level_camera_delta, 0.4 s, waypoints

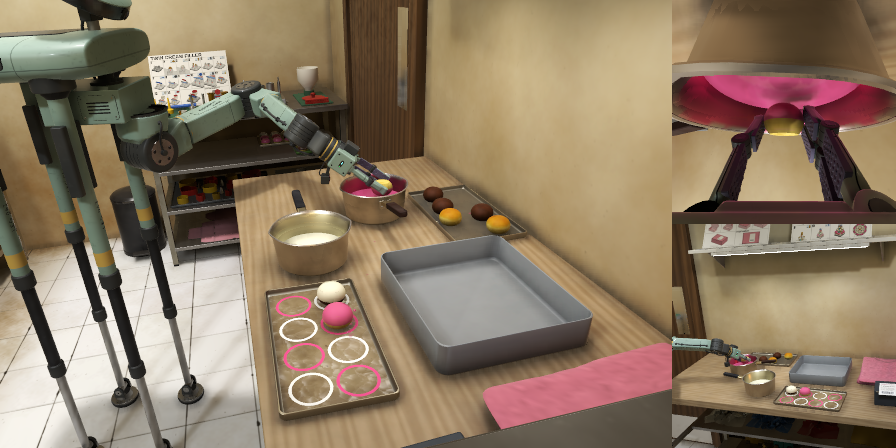R 92 471 1211, 80 60 -6, 7 1 100, 47. Base. Camera 556, -2 43 90, 100 5 0

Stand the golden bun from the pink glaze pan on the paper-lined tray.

R501451500507507501499
